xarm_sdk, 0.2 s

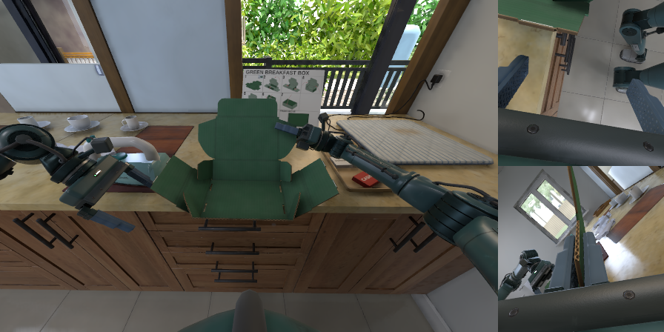R 638 -97 1049, 24 94 23, 82 -7 -58, 8. L 383 258 962, 5 -61 -79, -100 2 -8, 108. Base. Head 0 36. Camera 117 0 1267, 81 0 -59, 0 -100 0
right.set_servo_cartesian([637.8, -96.7, 1048.8, -68.3, -51.8, -31.7])
right.set_gripper_position(60)
left.set_servo_cartesian([383.2, 257.5, 962.0, -174.3, -37.6, -94.5])
left.set_gripper_position(835)
base.move(0.0, 0.0, 0.0)
head.move(0.1, 36.0)

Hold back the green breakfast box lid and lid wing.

right.set_servo_cartesian([626.4, -96.8, 1056.4, -62.3, -55.4, -34.5])
right.set_gripper_position(0)
